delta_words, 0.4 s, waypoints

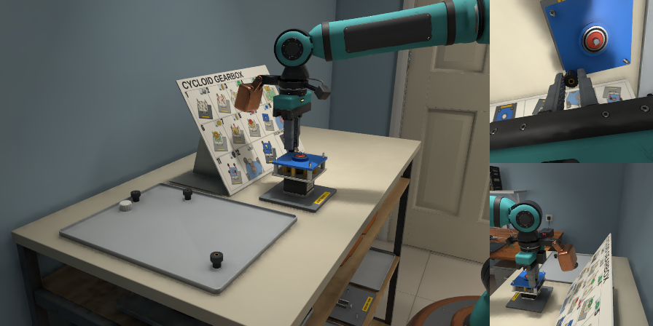R 112 283 982, 0 100 -1, -53 0 -84, 20. Base. Camera 399, 0 32 95, 100 0 0

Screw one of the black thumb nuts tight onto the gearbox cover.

R right 1 up 1 cw 62 close 20
